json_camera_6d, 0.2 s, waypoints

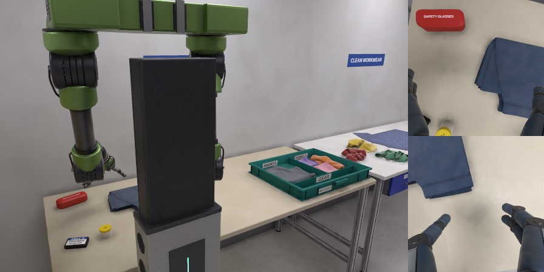R -126 241 1520, -14 86 50, 92 -7 39, 93, tips 0 -56 146, 12 54 147, -12 54 147. L -511 238 1536, -20 85 49, 79 -15 59, 126, tips 0 103 127, 12 -102 129, -12 -102 129. Base. Camera 815, 0 -96 -28
{"right": {"position": [-0.126, 0.241, 1.520], "rotation": [-0.367, -0.512, 0.777, 0.919, -0.071, 0.387], "gripper": 0.093, "thumb": [0.000, -0.056, 0.146], "index": [0.012, 0.054, 0.147], "middle": [-0.012, 0.054, 0.147]}, "left": {"position": [-0.511, 0.238, 1.536], "rotation": [-0.579, -0.503, 0.642, 0.791, -0.155, 0.592], "gripper": 0.126, "thumb": [0.000, 0.103, 0.127], "index": [0.012, -0.102, 0.129], "middle": [-0.012, -0.102, 0.129]}, "base": [0.000, 0.000, 0.000]}

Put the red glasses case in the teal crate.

{"right": {"position": [-0.141, 0.240, 1.535], "rotation": [-0.369, -0.550, 0.749, 0.915, -0.073, 0.397], "gripper": 0.097, "thumb": [0.000, -0.057, 0.146], "index": [0.012, 0.057, 0.147], "middle": [-0.012, 0.056, 0.147]}, "left": {"position": [-0.567, 0.241, 1.538], "rotation": [-0.594, -0.547, 0.590, 0.775, -0.192, 0.602], "gripper": 0.126, "thumb": [0.000, 0.102, 0.127], "index": [0.012, -0.102, 0.129], "middle": [-0.012, -0.102, 0.129]}, "base": [0.000, 0.000, 0.000]}
